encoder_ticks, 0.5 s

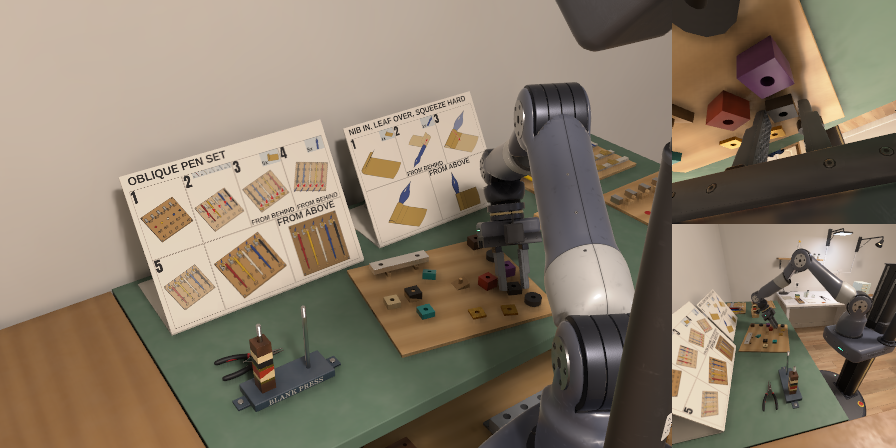R joints 37 65 59 -3 88 -4, 421 -288 26, -45 28 -85, -54 -84 1, 31. Torso joints 531. Base. Camera -283 668 876, 68 -52 -52, -63 -78 -4
2473,2787,2719,2018,3051,2007,31,531,0,0,2048

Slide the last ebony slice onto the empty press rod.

2473,2787,2719,2017,3051,2007,0,531,0,0,2048
